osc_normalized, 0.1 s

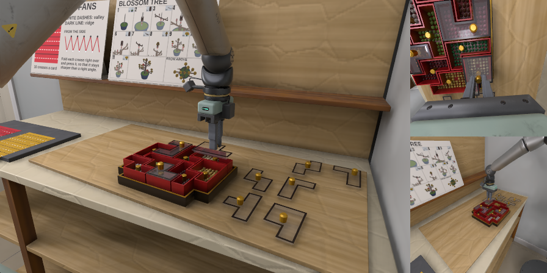R 621 -66 90, 0 0 -100, 100 -9 0, 13. Base. Camera -2 -312 346, 86 38 -33, 41 -91 1

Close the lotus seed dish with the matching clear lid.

[-0.001, -0.003, -0.019, 0.000, 0.000, 0.000, 1.00, 0.000, 0.000, 0.000]
